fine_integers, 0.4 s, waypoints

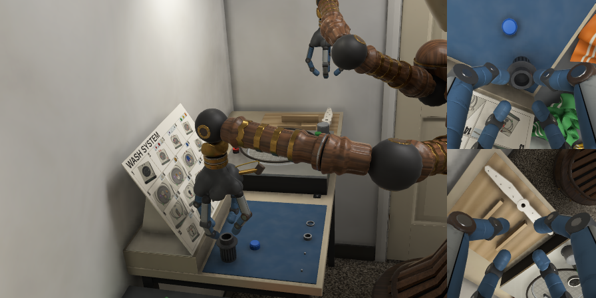R 462 -401 1108, 0 0 -100, 9 100 0, 55, tips 0 -37 179, 37 0 179, 0 38 179, -37 0 179. L 749 487 973, 0 0 -100, -92 39 0, 54, tips 0 37 179, 37 0 179, 0 -37 179, -37 0 179. Camera 507 1494 1679, 19 -88 -43, -98 -17 -10
46238,-40056,110759,1452,31349,29,5482,0,-3686,17874,3732,24,17876,33,3756,17851,-3724,-13,17880,74911,48678,97280,-17361,26143,33,5413,0,3665,17851,3657,17,17854,-24,-3709,17884,-3712,-11,17876

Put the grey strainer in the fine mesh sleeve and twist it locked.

46220,-40035,110774,1454,31347,21,5494,0,-3686,17879,3844,24,17862,34,3756,17849,-3731,-13,17887,74471,48578,93829,-17482,26079,28,5441,0,3689,17826,3691,-57,17862,-89,-3775,17872,-3774,39,17869
